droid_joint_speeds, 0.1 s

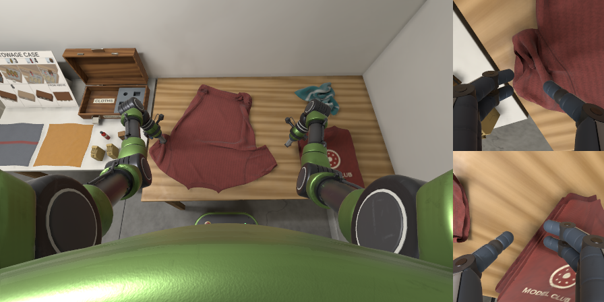R joints 17 18 61 16 -104 34, 520 -335 98, 11 -13 -99, 63 -76 17, 38, tips 0 -28 145, 12 28 146, -12 27 147. L joints 18 22 52 20 -100 37, 535 346 91, 8 11 -99, -54 -83 -14, 37, tips 0 28 145, 12 -26 146, -12 -27 146. Torso joints 841. Base. Head 0 68. Camera 93 0 1021, 37 0 -93, 0 -100 0

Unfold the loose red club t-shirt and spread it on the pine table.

[-0.19, -0.11, 0.13, -0.09, -0.17, -0.09, 0.77, 0.000, 0.059, -0.022, 0.000, -0.034, -0.010, 0.000, -0.036, -0.010, -0.03, -0.07, 0.10, -0.20, -0.22, -0.34, 0.76, 0.000, -0.038, -0.022, 0.000, 0.030, -0.015, 0.000, 0.031, -0.015, 0.000, 0.000, 0.000, 0.00, 0.00, 0.00]
